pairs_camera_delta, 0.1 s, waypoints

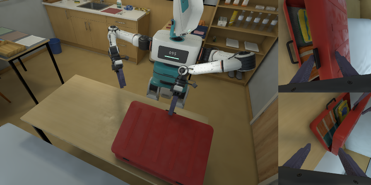R -114 -49 1068, 25 97 -4, 27 -11 -96, 90. L 197 120 932, -27 96 12, -30 4 -95, 68. Base. Camera 968, 3 -73 -69

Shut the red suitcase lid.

R: position x=-1 y=+0 z=+0 rotation rx=+0.3 ry=+0.1 rz=+0.3 | L: position x=-3 y=+4 z=+10 rotation rx=-1.4 ry=-0.5 rz=+0.5 grip=-2 | base forward=+0 left=+0 turn_left=+0.0
